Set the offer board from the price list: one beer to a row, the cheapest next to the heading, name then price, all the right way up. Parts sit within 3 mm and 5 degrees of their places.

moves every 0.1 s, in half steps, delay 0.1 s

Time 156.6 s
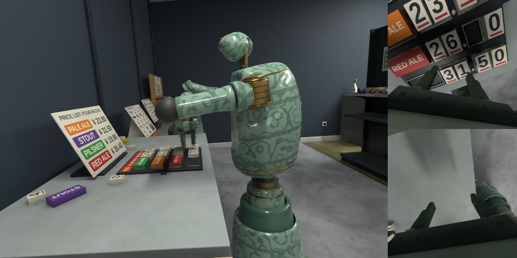C510 R493548609500600500600500499085e556511640 L489568504500600501548500588068e478512430

L486500411499424498500
L485500412499424498500e527486410
L485500412499424498500
L486502411499424498500
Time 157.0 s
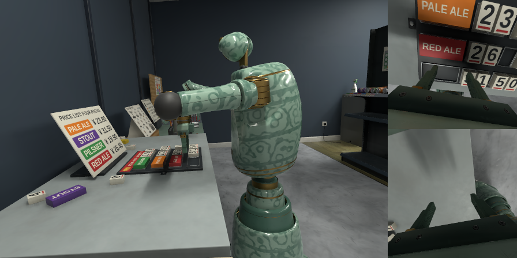C510 R493548609500600500600500499085e556511640 L486568486500600501495499600068e483509411

L486500411497424500500
L485500412497424500500
L485500412499424498500
L486500413500424500500
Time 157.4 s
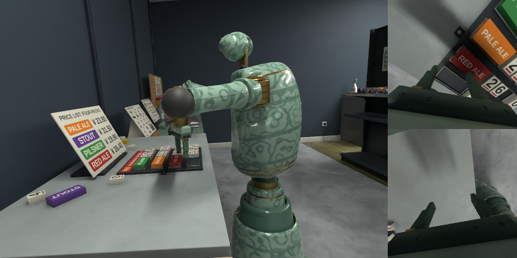C510 R493548609500600500600500499085e556511640 L483568468500600500443500582068e494506394

L485498412500424500500
L485500412499424498500
L487500412499424498500
L487500412499424498500
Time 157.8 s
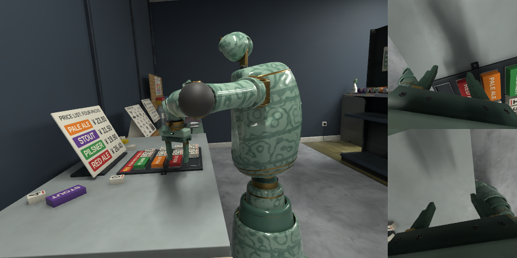C510 R493548609500600500600500499085e556511640 L480568449500600501408500540068e507504381

L486498413498424501500
L485500412497424500500
L485500412499426498500
L486500413500426500500
